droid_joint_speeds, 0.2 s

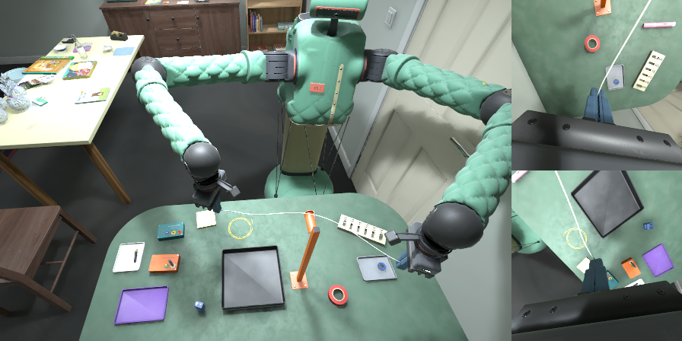R joints 116 62 -111 99 103 -87 -36, 782 -441 1079, 2 5 -100, 95 -32 1, 0. L joints 104 22 -101 69 107 -87 -62, 952 56 1080, -2 -5 -100, -95 32 0, 1. Torso joints 622. Camera 1202 -312 1736, -66 -1 -75, -1 100 -1

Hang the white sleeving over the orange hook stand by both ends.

[-0.27, 0.02, -0.01, 0.07, 0.01, 0.47, 0.01, 1.00, -0.20, 0.02, 0.03, 0.07, 0.11, 0.24, 0.03, 0.99, 0.003]
